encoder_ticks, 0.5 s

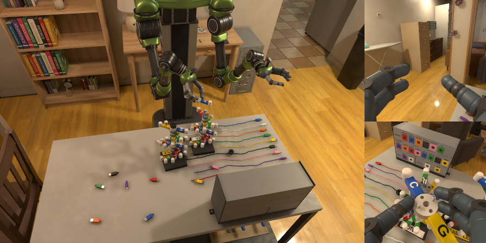R joints -10 27 132 49 -109 83, 589 -30 1065, 81 29 -50, 44 -87 21, 27, tips 0 -23 145, 12 20 146, -12 23 147. L joints 28 9 141 34 -71 68, 571 435 1099, 81 58 -2, 57 -81 -14, 44, tips 0 31 146, 12 -30 147, -12 -30 147. Torso joints 460. Base. Camera 1475 -298 1837, -68 15 -72, 19 98 2
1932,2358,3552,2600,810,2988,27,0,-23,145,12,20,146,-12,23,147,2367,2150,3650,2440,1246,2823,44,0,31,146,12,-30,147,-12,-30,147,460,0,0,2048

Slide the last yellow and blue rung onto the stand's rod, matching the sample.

1911,2405,3437,2564,864,2945,13,0,-19,145,12,20,146,-12,17,145,2367,2150,3650,2440,1246,2824,44,0,31,146,12,-29,147,-12,-30,147,460,0,0,2048
